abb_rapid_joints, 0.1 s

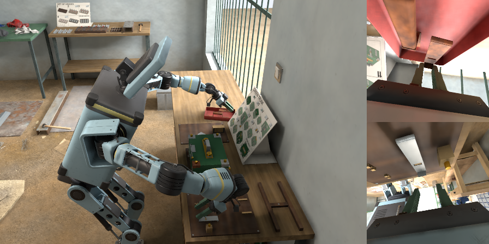R joints 120 44 -119 73 -61 110 22, 432 -373 67, -75 -4 -66, 6 -100 -1, 42. L joints 100 58 -88 55 -71 29 152, 703 541 48, 73 -12 -68, 18 98 3, 21. Torso joints 404. Base. Camera 352 -1317 1089, 1 85 -52, 100 -2 0
T_ROB_R: MoveAbsJ [120.2,43.8,-119.2,73.1,-60.8,110.0,21.9], vmax, fine, tool0;
T_ROB_R: g_MoveTo 42.4;
T_ROB_L: MoveAbsJ [99.6,57.8,-87.5,54.5,-71.1,29.4,152.3], vmax, fine, tool0;
T_ROB_L: g_MoveTo 20.7;
Set_torso [403.5];
Set_base [0.0,0.0,0.0];

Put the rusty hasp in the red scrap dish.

T_ROB_R: MoveAbsJ [120.3,43.9,-119.2,73.3,-60.8,110.0,22.0], vmax, fine, tool0;
T_ROB_L: MoveAbsJ [96.9,56.0,-86.1,51.9,-69.1,27.9,149.3], vmax, fine, tool0;
T_ROB_L: g_MoveTo 0.4;
Set_base [-0.2,0.1,0.0];
